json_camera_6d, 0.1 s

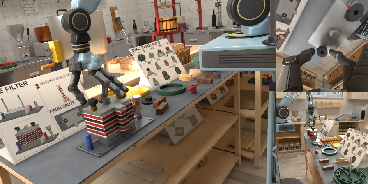R -171 24 921, 14 94 31, 99 -10 -14, 45, tips 0 -35 176, 30 125 157, 0 33 178, -30 125 157. Base. Camera 472, -13 -94 -30
{"arm": {"position": [-0.171, 0.024, 0.921], "rotation": [0.099, -0.323, 0.941, 0.986, -0.099, -0.137], "gripper": 0.045, "thumb": [0.000, -0.035, 0.176], "index": [0.030, 0.125, 0.157], "middle": [0.000, 0.033, 0.178], "ring": [-0.030, 0.125, 0.157]}, "base": [0.000, 0.000, 0.000]}

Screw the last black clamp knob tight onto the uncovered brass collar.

{"arm": {"position": [-0.171, 0.024, 0.921], "rotation": [0.105, -0.324, 0.940, 0.985, -0.096, -0.143], "gripper": 0.042, "thumb": [0.000, -0.033, 0.176], "index": [0.030, 0.124, 0.157], "middle": [0.000, 0.031, 0.178], "ring": [-0.030, 0.124, 0.158]}, "base": [0.000, 0.000, 0.000]}
